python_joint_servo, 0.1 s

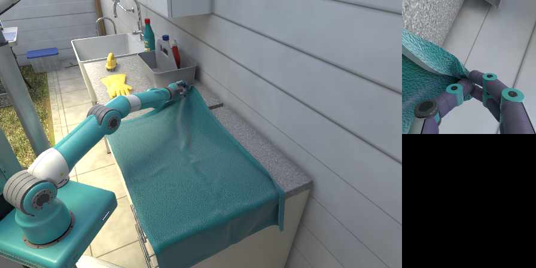R joints -77 68 39 -2 -5 -18, 233 749 995, 22 95 -21, -33 28 90, 0, tips 0 -4 123, 10 7 124, -10 6 124. Torso joints 490. Camera 671 -350 1578, -25 77 -58, 95 31 0
arm.servo_j([-1.343, 1.180, 0.674, -0.035, -0.079, -0.321])
arm.gripper.move(0.000)
arm.move_thumb(0.000, -0.004, 0.123)
arm.move_index(0.010, 0.007, 0.124)
arm.move_middle(-0.010, 0.006, 0.124)
torso.move(0.490)

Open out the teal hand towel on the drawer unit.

arm.servo_j([-1.344, 1.181, 0.674, -0.019, -0.082, -0.335])
arm.move_thumb(0.000, 0.026, 0.101)
arm.move_index(0.010, -0.019, 0.109)
arm.move_middle(-0.010, -0.018, 0.110)
